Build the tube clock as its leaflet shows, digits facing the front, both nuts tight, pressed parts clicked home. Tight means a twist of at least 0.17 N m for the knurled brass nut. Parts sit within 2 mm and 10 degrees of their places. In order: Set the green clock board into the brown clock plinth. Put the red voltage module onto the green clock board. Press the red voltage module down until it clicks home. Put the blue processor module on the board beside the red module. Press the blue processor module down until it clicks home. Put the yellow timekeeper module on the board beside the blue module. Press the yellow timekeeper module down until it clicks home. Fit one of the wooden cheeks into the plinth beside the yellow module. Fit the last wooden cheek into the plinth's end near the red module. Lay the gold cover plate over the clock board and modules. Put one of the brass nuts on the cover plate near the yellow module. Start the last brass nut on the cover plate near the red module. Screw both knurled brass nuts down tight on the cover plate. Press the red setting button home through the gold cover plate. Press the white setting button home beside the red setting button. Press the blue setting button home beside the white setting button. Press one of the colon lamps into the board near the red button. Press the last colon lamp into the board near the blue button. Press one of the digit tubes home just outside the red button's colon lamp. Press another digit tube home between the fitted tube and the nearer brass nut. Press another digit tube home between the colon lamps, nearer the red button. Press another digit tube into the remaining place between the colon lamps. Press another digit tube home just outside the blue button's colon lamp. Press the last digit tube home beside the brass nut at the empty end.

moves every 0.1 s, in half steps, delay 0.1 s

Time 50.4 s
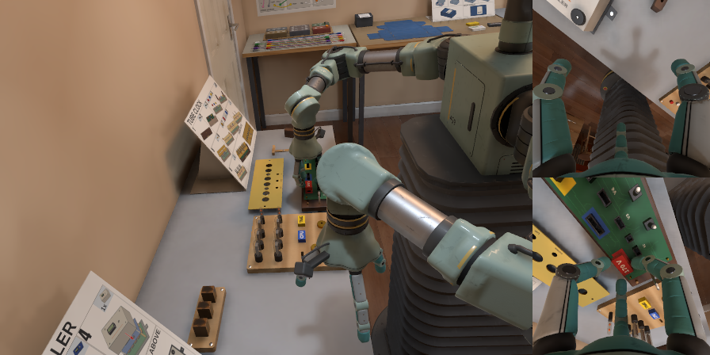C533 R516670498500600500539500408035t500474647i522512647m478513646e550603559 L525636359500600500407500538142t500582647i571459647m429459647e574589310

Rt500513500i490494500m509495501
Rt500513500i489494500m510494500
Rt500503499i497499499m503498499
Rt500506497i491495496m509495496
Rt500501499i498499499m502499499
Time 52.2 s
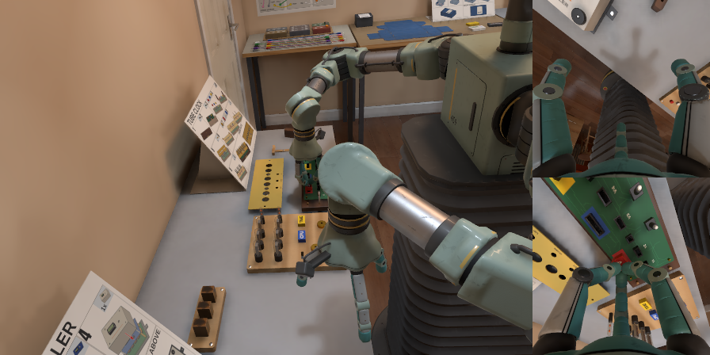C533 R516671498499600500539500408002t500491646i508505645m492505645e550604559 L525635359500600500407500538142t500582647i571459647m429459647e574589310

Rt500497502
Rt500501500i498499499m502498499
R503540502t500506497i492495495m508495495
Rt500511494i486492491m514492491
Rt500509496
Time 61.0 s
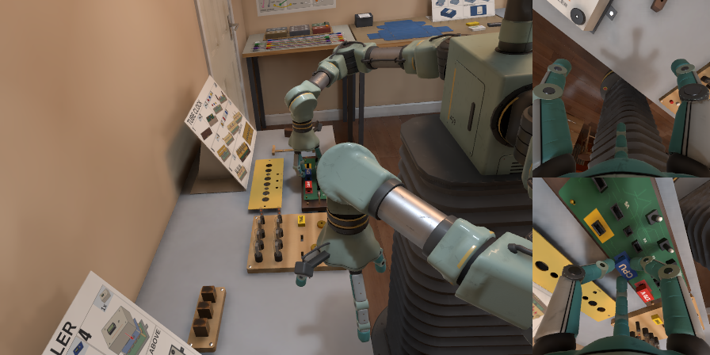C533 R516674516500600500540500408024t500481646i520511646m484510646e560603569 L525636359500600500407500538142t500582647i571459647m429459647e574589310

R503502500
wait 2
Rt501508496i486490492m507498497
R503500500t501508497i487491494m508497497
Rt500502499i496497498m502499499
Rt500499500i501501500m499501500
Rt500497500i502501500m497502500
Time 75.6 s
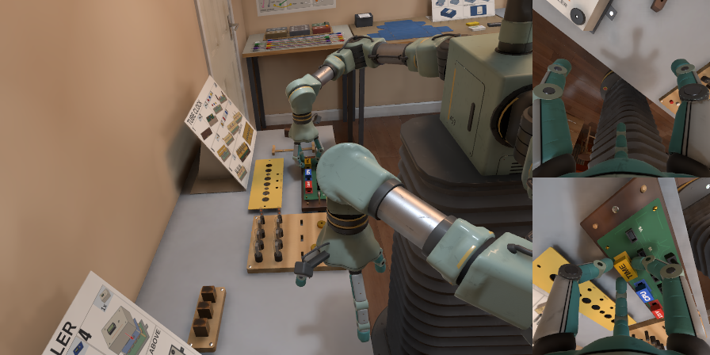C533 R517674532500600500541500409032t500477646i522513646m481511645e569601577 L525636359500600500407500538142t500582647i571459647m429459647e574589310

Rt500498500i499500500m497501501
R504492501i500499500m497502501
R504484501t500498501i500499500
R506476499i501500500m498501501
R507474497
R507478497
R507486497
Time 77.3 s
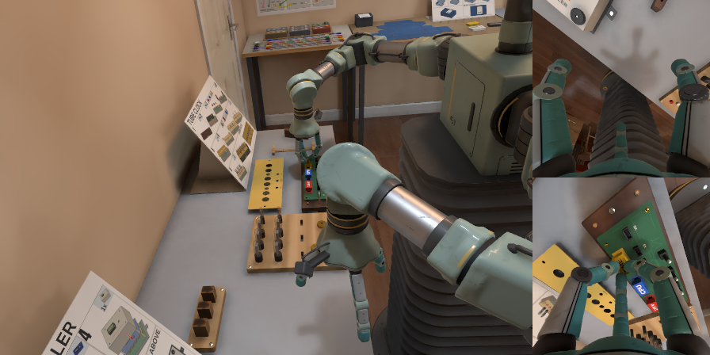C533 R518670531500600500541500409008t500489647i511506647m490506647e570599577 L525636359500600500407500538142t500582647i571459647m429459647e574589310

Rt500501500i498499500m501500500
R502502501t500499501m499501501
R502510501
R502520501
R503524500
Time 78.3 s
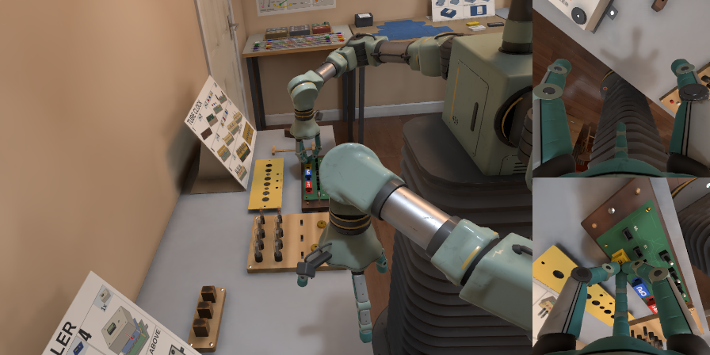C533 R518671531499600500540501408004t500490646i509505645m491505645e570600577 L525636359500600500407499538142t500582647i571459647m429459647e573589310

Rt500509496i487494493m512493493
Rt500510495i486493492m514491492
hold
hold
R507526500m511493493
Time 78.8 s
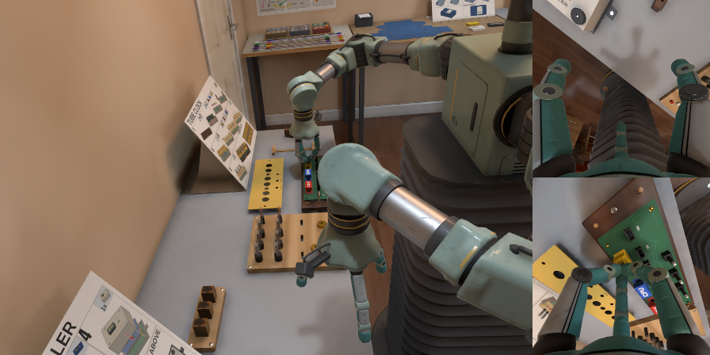C533 R517672532499600500540501408000t500493643i506503643m495504643e570600577 L525636359500600500407500538142t500582647i571459647m429459647e573589310

R507514500
R507506500
R507500500t500508497
R508494499t500505498i492496496m507495496
R507488497t500496501i501501500m498500500
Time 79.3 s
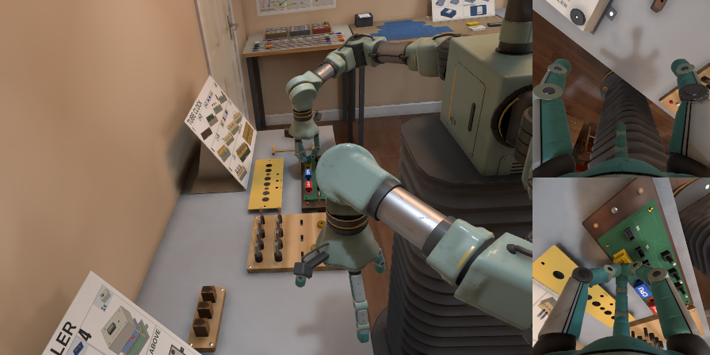C533 R517671532500600500541500409000t500493644i506503644m494504644e570600577 L525636359500600500407500538142t500582647i571459647m429459647e574589310

R506482499t500491502i507505502m492504502
R503474502t500492502i507505502m492504502
R502470511500504500500t500494502i507504502m493504502
R500470524500508500500t500495501i506503501m494503501
R496474554500520500500
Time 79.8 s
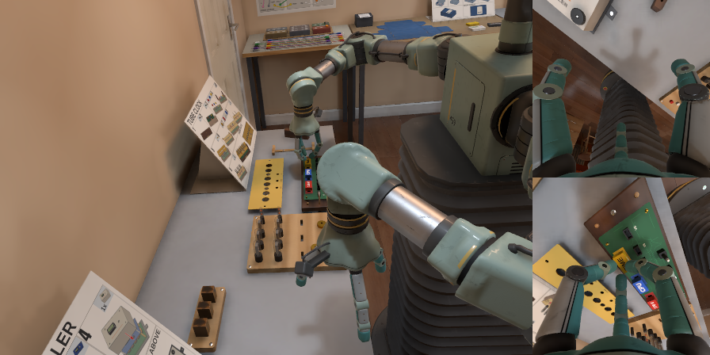C533 R517666534500600500538500408020t500482647i515509646m485509646e571598578 L525636359500600500407500538142t500582647i571459647m429459647e574589310

R492482586500532500500t500496500i503502500m496502500
R490490612500542500500t500497500i503502500m497502500e540488524
R489498623500546500500t500496500i503502500m497502500e542492523
R490500626500546500500t500496500i504502500m497502500e538492520
R488502625500546500500t500496500i504502500m497502500
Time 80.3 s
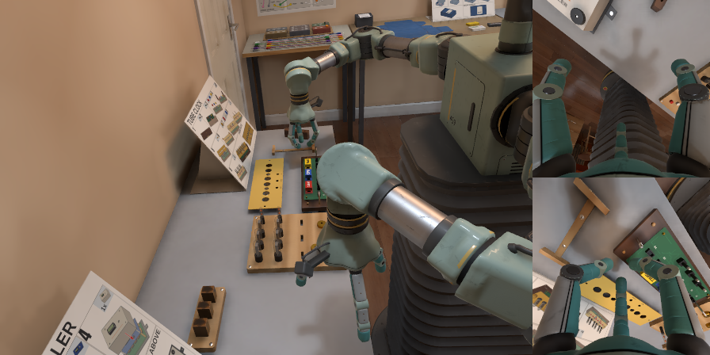C533 R516665554500600500513500401030t500477647i520511646m480511646e579596583 L525635360500600500407500538142t500582647i571459647m429459647e574589310

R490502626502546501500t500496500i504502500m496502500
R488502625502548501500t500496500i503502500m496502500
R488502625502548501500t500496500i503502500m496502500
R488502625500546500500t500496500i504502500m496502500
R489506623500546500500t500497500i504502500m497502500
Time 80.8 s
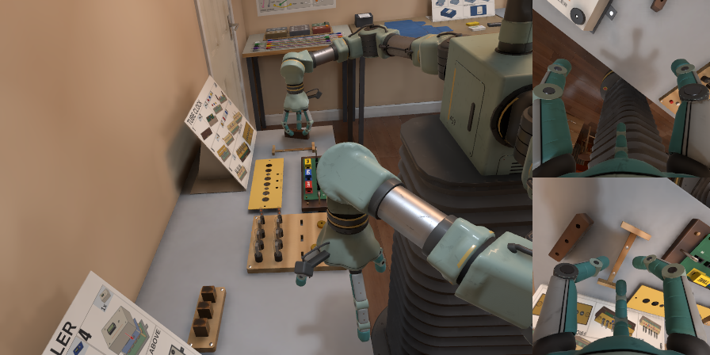C533 R513666580500600500479500402042t500471647i525514646m475514646e583596584 L525635360500600500407500538142t500582647i571459647m429459647e574589310

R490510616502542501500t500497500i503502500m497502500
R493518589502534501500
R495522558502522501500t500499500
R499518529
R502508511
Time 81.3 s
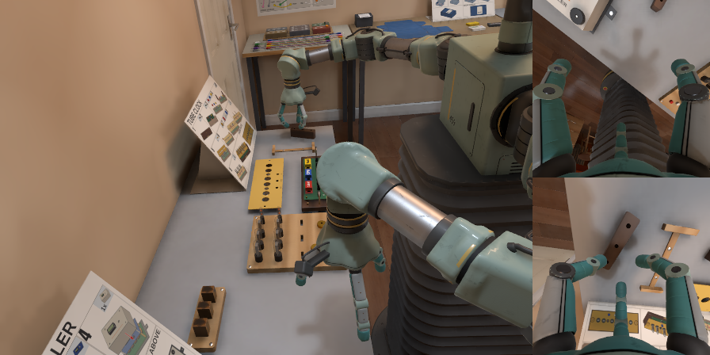C533 R512670598500600499458500409048t500468647i528516646m472516646e580598583 L525635360500600500407500538142t500582647i571459647m429459647e574589310

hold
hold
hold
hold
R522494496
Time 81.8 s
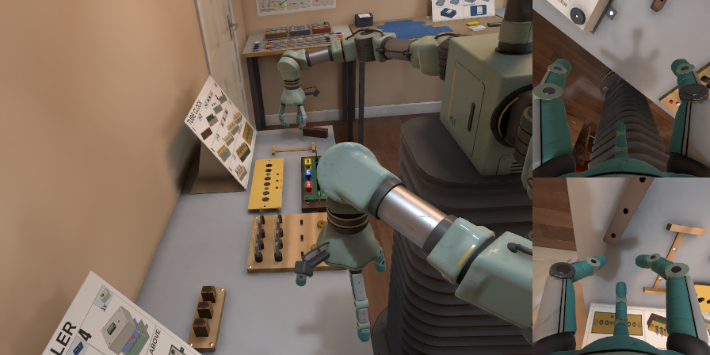C533 R512670598500600500458500409048t500468647i528516646m472516646e580598583 L525635360500600500407500538142t500582647i571459647m429459647e574589310

R545490496
R580484496
R600484496
R592496495
R568508495
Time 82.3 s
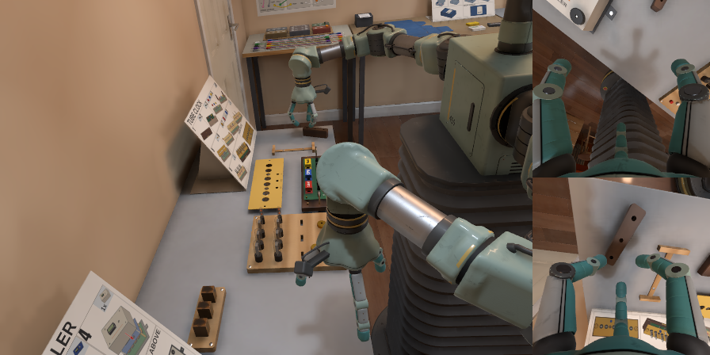C533 R526669598500600500458500409048t500468647i528516646m472516646e595596589 L525635360500600500407500538142t500582647i571459647m429459647e574589310

R535512496
hold
hold
hold
hold
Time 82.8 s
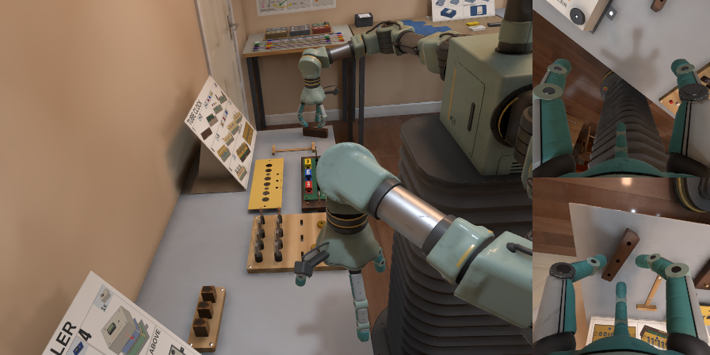C533 R530671597500600500458500409048t500468647i528516646m472516646e599596589 L525636360500600500407500538142t500582647i571459647m429459647e574589310

hold
hold
R500518500
R500536500
R503548500
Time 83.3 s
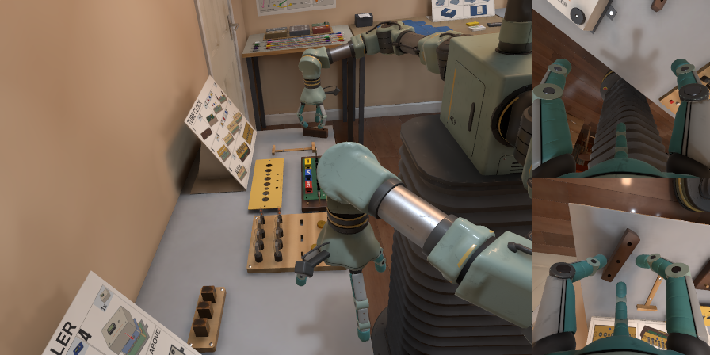C533 R530673597500600500458500409048t500468647i528516646m472516646e598597589 L525635360500600500407500538142t500582647i571459647m429459647e574589310

R503544500
R503528500
hold
hold
Rt500505500i497498500m503498500
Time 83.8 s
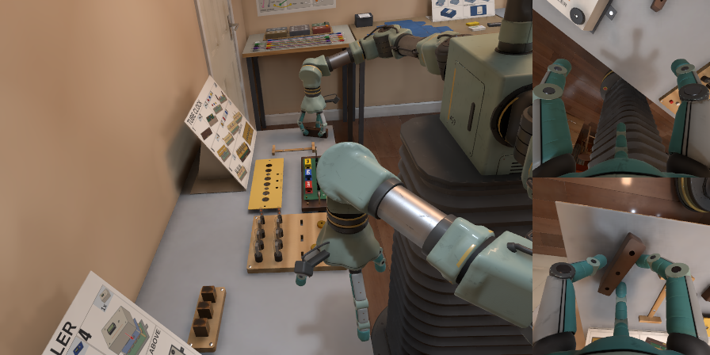C533 R530679597500600500458500409048t500468647i528516646m472516646e597599589 L525635360500600500407500538142t500582647i571459647m429459647e574589310

Rt500512500i490494500m510494500
Rt500506500i495497500m505497500
Rt500504498i494497498m506497498
Rt500505498i493496497m507496497
hold
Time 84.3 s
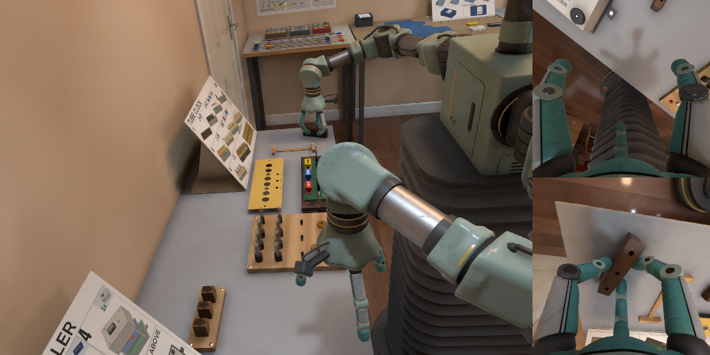C533 R530679597500600500458500409030t500476646i519512645m480512645e597599589 L525636360500600500407500538142t500582647i571459647m429459647e574589310

Ri496497499
Rt500506498i498497499m502497499
hold
Ri498496499
Rm501496499
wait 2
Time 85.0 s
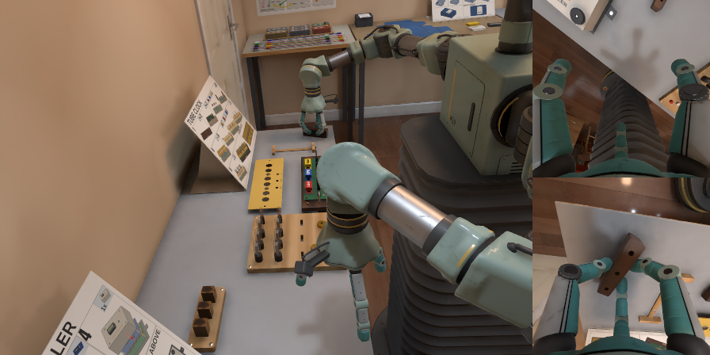C533 R530679597500600500458500409027t500477646i517511645m483511645e597599589 L525635360500600500407500538142t500582647i571459647m429459647e574589310

R503488500
R502480497i499496499
R502468484500496500500
R500462466500492500500
R498454434500486500500
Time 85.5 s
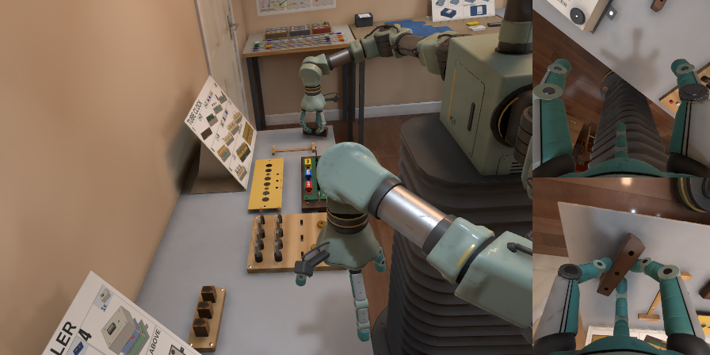C533 R530676596500600500459500409027t500477646i517511645m482511645e598597589 L525635360500600500407500538142t500582647i571459647m429459647e574589310

R496450403500480500500i500495500m500496500
R495448380500476500500
R495450370500472500500e476488495
R496454366500472500500e469490492
R496458366500472500500e457490488
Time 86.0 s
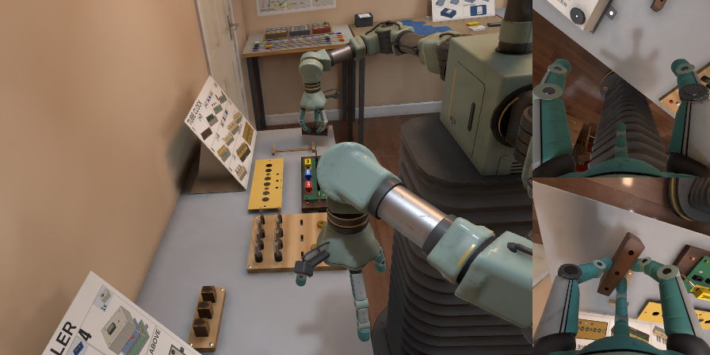C533 R528666573500600500475500403027t500477646i517510646m482511645e596595589 L525636360500600500407500538142t500582647i571459647m429459647e574589310

R496464366500472500500
R496470373498472499500
R497484399498478499500
R500496428498484499500
R501504461
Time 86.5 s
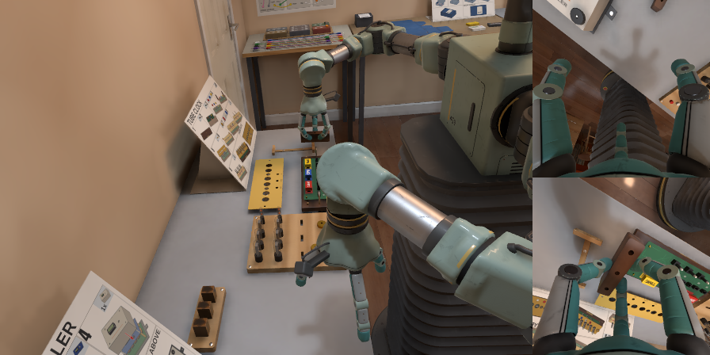C533 R527661550500600500492500400027t500477646i517510646m482511645e587595586 L525636359500600500407500538142t500582647i571459647m429459647e574589310

hold
hold
hold
hold
R501498498
R502498497
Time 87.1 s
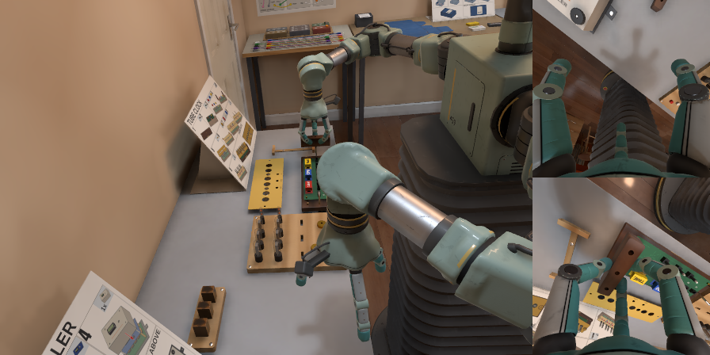C533 R527662547500600500494500400027t500477646i517510646m482511645e585595585 L525636359500600500407500538142t500582647i571459647m429459647e574589310

hold
R504500498
R503502500
R503506500
R503508500
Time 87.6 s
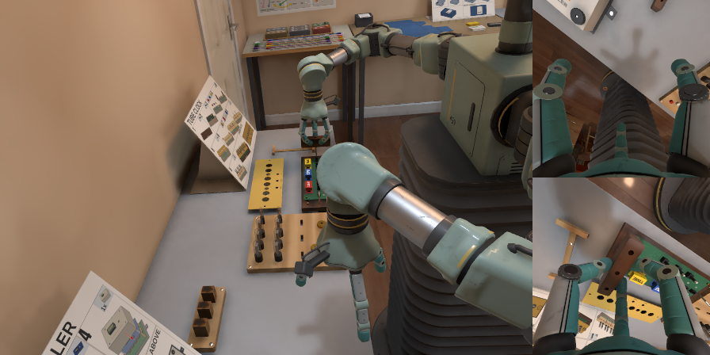C533 R527663546500600500494500400027t500477646i517510646m482511645e585595585 L525636359500600500407500538142t500582647i571459647m429459647e574589310

R503512500
R501520498
R500528500
R503536500
R503538500
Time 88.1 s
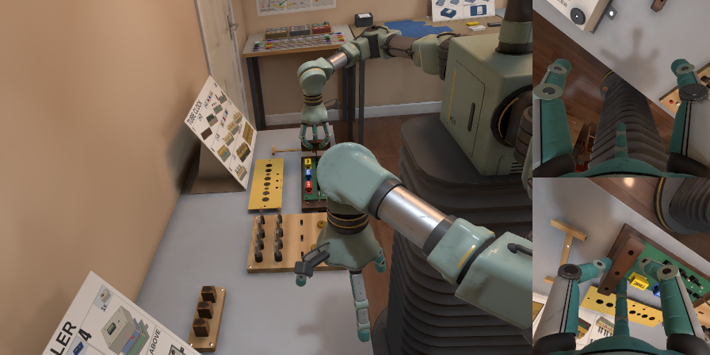C533 R527669546500600500494500400027t500477646i517510646m482511645e585597585 L525636359500600500407500538142t500582647i571459647m429459647e574589310

R503534500
R501528498
R501522498
R503518500
R503512500
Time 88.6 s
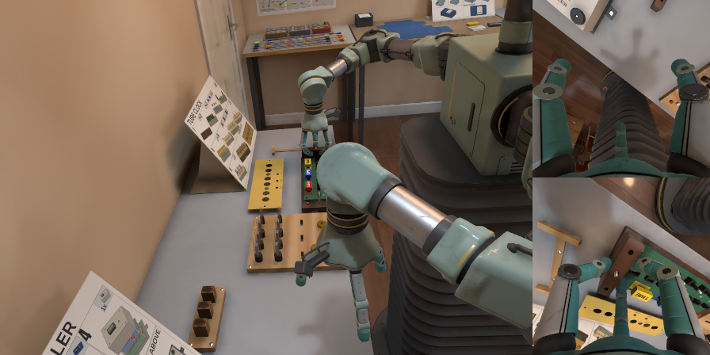C533 R527674546500600500494500400027t500476646i517510646m482510645e584600585 L525636360500600500407500538142t500582647i571459647m429459647e574589310

hold
hold
hold
L491504499t500496501i495503502m505503502
Rt500506498i500497499m500497500 L481510499t500487504i482510506m518510506
Rt500502500i500499500m500499500 L472516497t500496500i496502500m504502500
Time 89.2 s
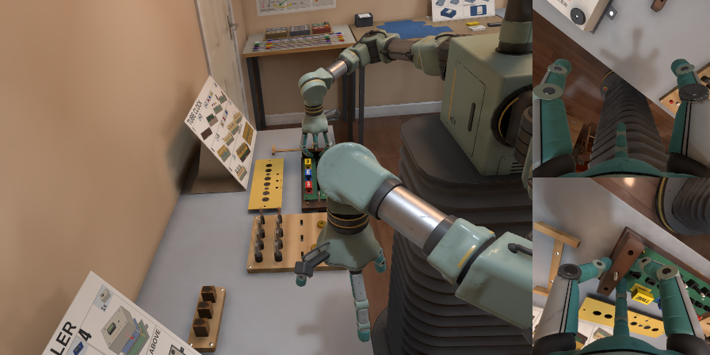C533 R527675546500600500494500400027t500476646i517510646m482510645e584600584 L524636359500600500407500538142t500579647i568461648m432461648e573589310

R500498500t500499500i501500500m499500500 L470518498500498500500t500496501i494503501m506503501
R503490500t500498500i502501500m498501500 L468518496t500483502i478513502m522513502
R502478501t500497499i503502500m496502500 L467518498t500499498i502499497m498499497
R504460501i503502500 L468520499t500503497i507496496m493496496
R505442504500498500500t500501500i501500500m499500500 L470520498t500503498i506496497m494496497
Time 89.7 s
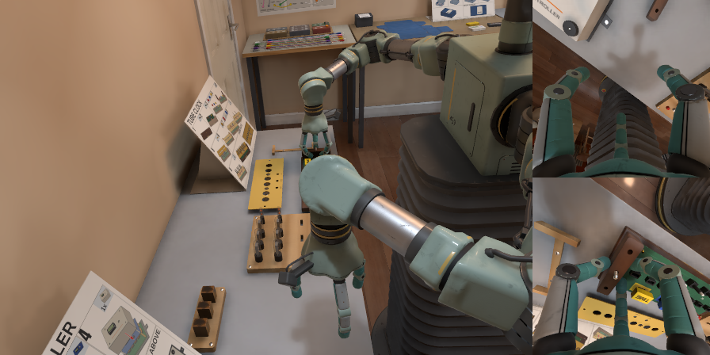C533 R527672546500600500494500400034t500472646i520512646m479512646e585599585 L516641359500600500407500537120t500570648i558467649m442467649e569591313

R511414505500492500500t500502500i501500500 L468520496t500481501i479512500m521512500
R516388509500486500500t500503500i499499501m501499501 L468518496500498500500t500495499i499501499m501501499
R521366512500480500500i498499500m501500500 L468518496t500497499i501499499m499499499
R521358515500478500500t500504499i495497499m505498499 L468518496t500503499i506497498m494497498
R521366515500480500500t500499500i499500500m500501500 L470520498t500496500i490506499m510506499
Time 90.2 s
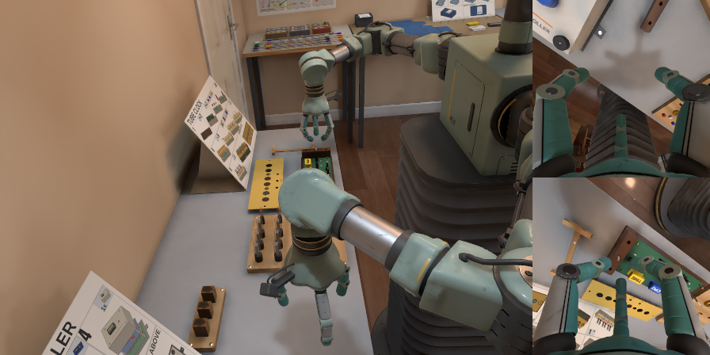C533 R529653548500600500502500400031t500476646i519511646m480511646e589591587 L510645359501600500407500536108t500562647i554469648m446469648e565593315

R519384514500482500500t500503499i496498499m503498499 L468520496499498502500t500499499i500500499m500500499
R516424509500486500500t500502501i500500501m501499501 L467520498t500493500i496503500m504503500
R511464505t500501500i499499500m501499500 L467518498t500497500i501500500m499500500
R506492502501496498500t500504499i495497498m505497498 L468518499t500494500i489506499m511506499
Rt500501500i499500500m500499500 L468518499t500500499i498501500m502501500
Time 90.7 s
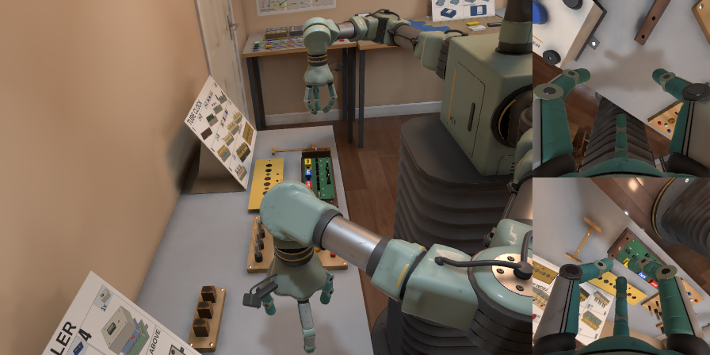C533 R532636550500600500513500401025t500478646i517509646m483510646e592586588 L503649358500600500406500535096t500556647i549472647m451472647e560595318

R502500501t500503499i496498499m503498499 L468518496500498500500t500495500i493504500m507504500
Rt500500501i503502502m498501502 L468518496t500482498i480511496m520511496
L468518496t500497500i500500499m500500499
R503498500 L468518496t500495500i497502500m503502500
Ri502501500 L468520496t500504501i508495502m492495502
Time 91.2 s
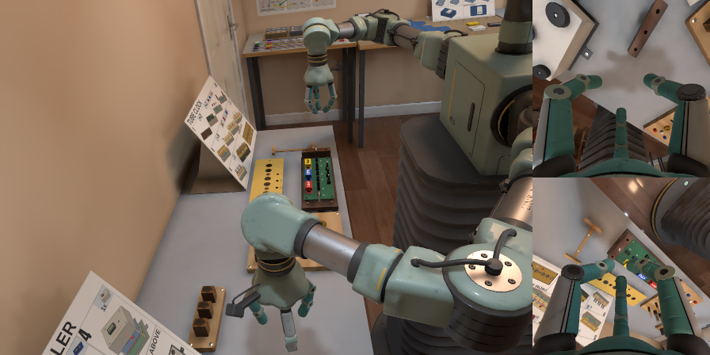C533 R532636551500600500513500401023t500480646i516510647m483509646e591586588 L496653358501600500406501535070t500546646i536479646m464479646e556597322

Rm499501500 L468520496t500499501i502499501m498499501
L470520498499498502500t500499500i501499500m499499500
L468520499t500496500i497502500m503502500
L470520498t500490498i488507497m512507497
L468520496502498501500t500497500i497502500m503502500
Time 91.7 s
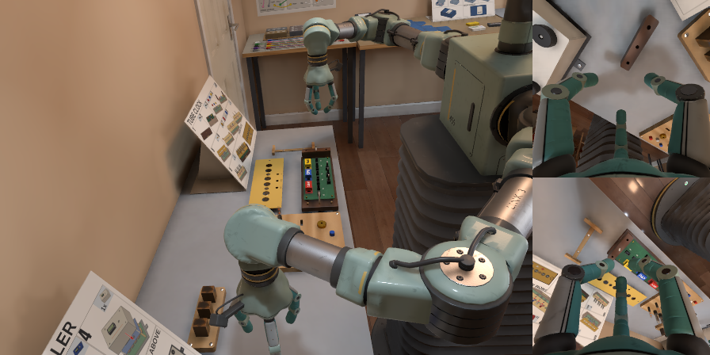C533 R532636551500600500513500401025t500480647i517510646m482510647e591586588 L489658357500600500406501534071t500543647i538478647m462478647e551599326

L468520496t500493499i492504499m508504499
L468522496t500484496i482510494m518510494
L468524496t500497500i497502500m503502500
L468524496t500490498i488507497m512507497
L470526498t500504502i507496503m493496503
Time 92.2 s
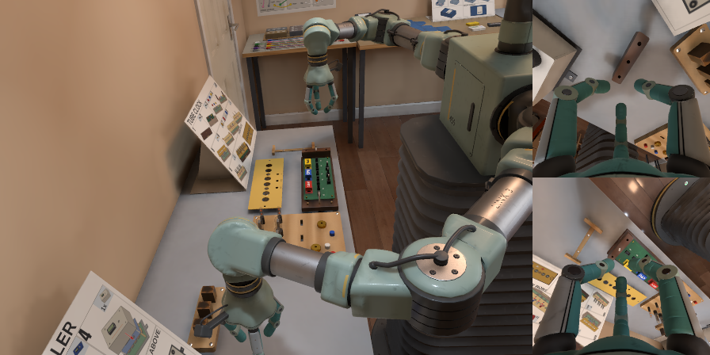C533 R532636551500600500513500401025t500480647i518510646m482510647e591586588 L482663357500600500406500533041t500531645i524486644m476486644e547601331

L470526498499498502500i504498502m496498502
L474528498t500504502i506496503m494496503
L478528499
L488520499
L496510499500500500500
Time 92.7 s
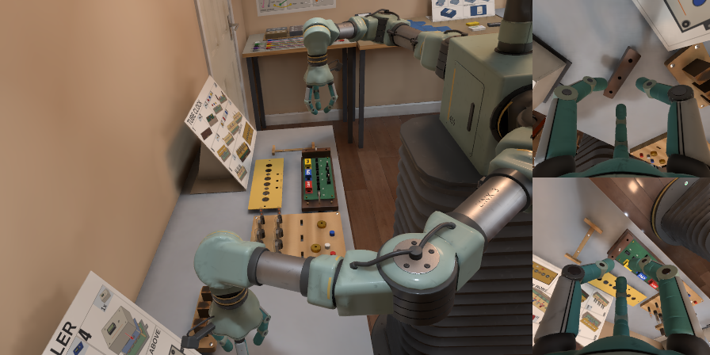C533 R532636551500600500513500401025t500480647i518510646m482510647e591586588 L475669357500600500405500532048t500532647i527484647m473484647e543604337

hold
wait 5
L501496498
hold
hold
hold
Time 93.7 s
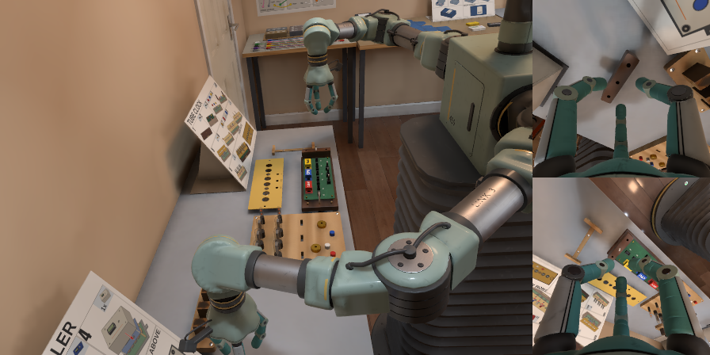C533 R532636551500600500513500401025t500480647i518510646m482510647e591586588 L475670356500600500405500532048t500532647i527484647m473484647e543604337

L504510498
L504522498
L504536498
L503540500
L503538500
L503528500
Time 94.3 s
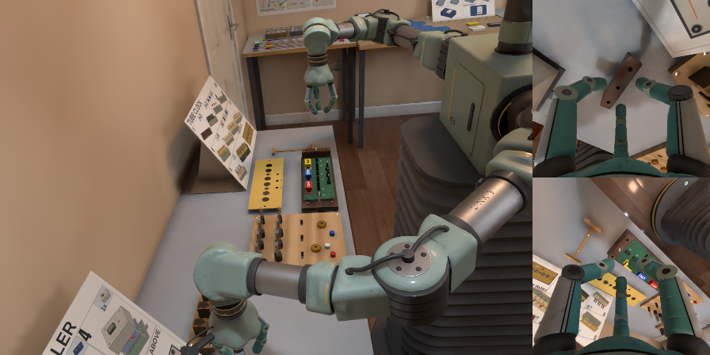C533 R532636551500600500513500401025t500480647i518510646m482510647e591586588 L475676356500600500405500532048t500532647i527484647m473484647e543608338

L503516500
hold
hold
Lt500496500i496503500m504503500
Lt500488500i490506500m510506500
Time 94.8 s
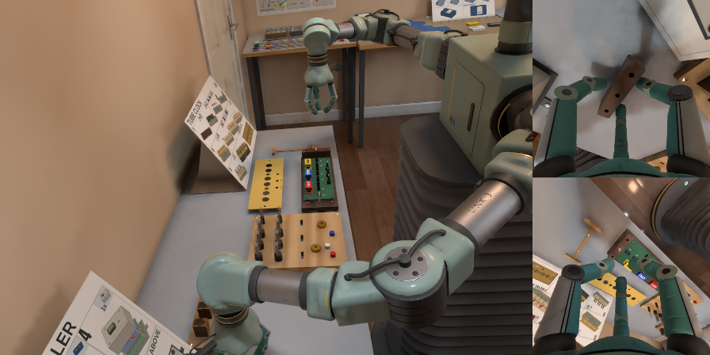C533 R532636551500600500513500401025t500480647i518510646m482510647e591586588 L475679356500600500405500532048t500532647i527484647m473484647e543609339

Lt500497499i495503498m505503498
Lt500498500i498502500m502502500
Lt500499500i498501500m501501500
Lt500494499i494504498m506503498
Lt500493498i492505497m508504497
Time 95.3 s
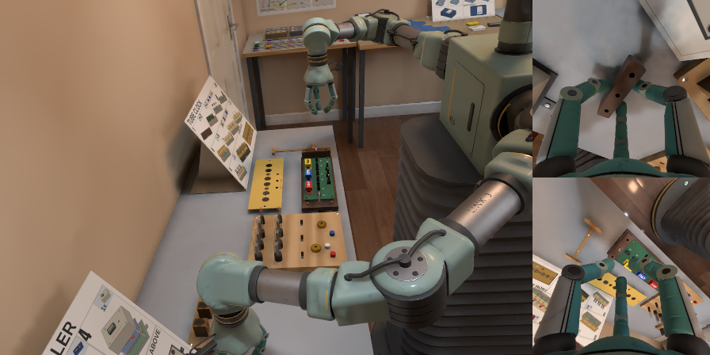C533 R532636551500600500513500401025t500480647i518510646m482510647e591586588 L475679356500600500405500532033t500525647i521488647m479488647e543609339

hold
hold
L503488500i492504497
L503478500
L503460502i492505497
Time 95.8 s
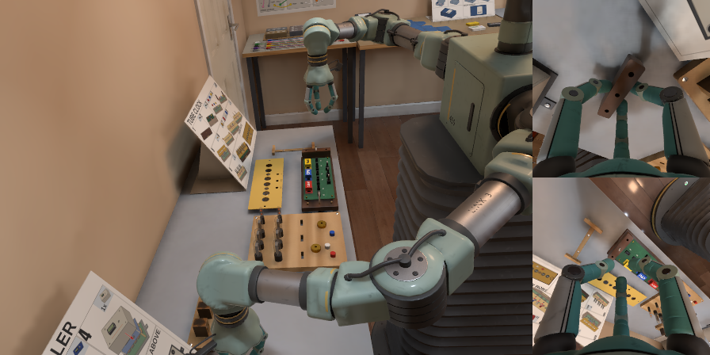C533 R532636551500600500513500401025t500480647i518510646m482510647e591586588 L475679356500600500405500532027t500521646i520488646m482491645e543609338

L504446508m505500499
L512426528500502500500e498472496
L521410552i493504497m505499499
L533410581500504500500
L539420600500506500500
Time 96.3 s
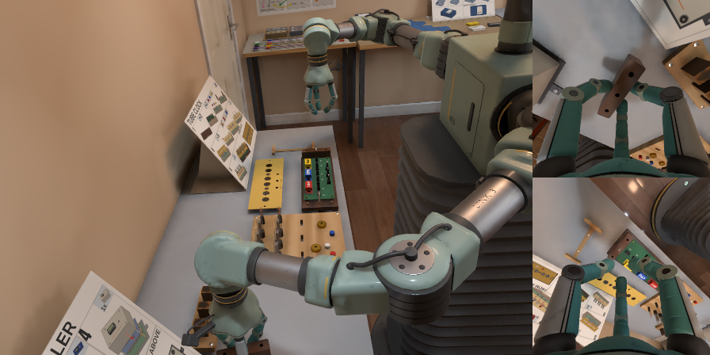C533 R532636550500600500513500401025t500480647i518510646m482510647e591586588 L477666362500600500406500533027t500521645i520488647m483491645e543602336

L545438615500508500500
L548452621501508498500
L550464625501506498500
L550474628501506498500
L551482631500508500500
